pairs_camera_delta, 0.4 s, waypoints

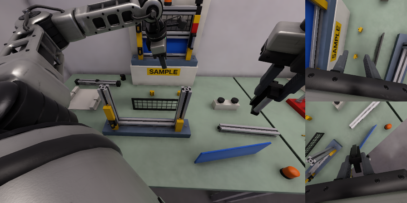R 251 -21 250, 11 62 78, 82 38 -42, 25. L 50 -172 503, 27 43 86, -5 90 -44, 41. Base. Head 42 45. Camera 478, 0 -71 -71

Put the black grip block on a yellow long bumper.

R: position x=-121 y=-43 z=+42 rotation rx=-6.4 ry=-21.5 rz=-17.1 grip=-25 | L: rotation rx=+0.0 ry=+0.1 rz=+0.0 | base forward=+0 left=+0 turn_left=+0.0
